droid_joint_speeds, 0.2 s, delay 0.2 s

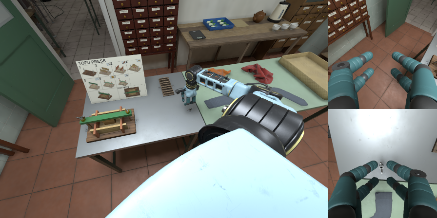R joints -7 60 -4 88 61 -78 24, 376 -497 121, 0 1 -100, 91 -41 -1, 15, tips 19 -16 131, 19 15 131, -19 16 131, -19 -15 131. L joints -10 44 32 127 44 -76 103, 490 449 400, 78 11 -61, 14 -99 0, 34, tips 19 25 131, 19 -25 131, -19 -25 131, -19 25 131. Torso joints 869. Base. Head -42 55. Camera 105 -49 758, 42 -38 -82, -67 -74 0

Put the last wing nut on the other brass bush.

[0.10, -0.08, -0.08, -0.17, -0.05, 0.07, -0.11, 0.86, 0.000, 0.000, 0.000, 0.000, 0.000, 0.000, 0.000, 0.000, 0.000, 0.000, 0.000, 0.000, 0.00, 0.00, 0.00, 0.00, 0.00, 0.00, 0.00, 0.70, 0.000, 0.000, 0.000, 0.000, 0.000, 0.000, 0.000, 0.000, 0.000, 0.000, 0.000, 0.000, 0.000, 0.000, 0.000, 0.00, 0.00, 0.00]
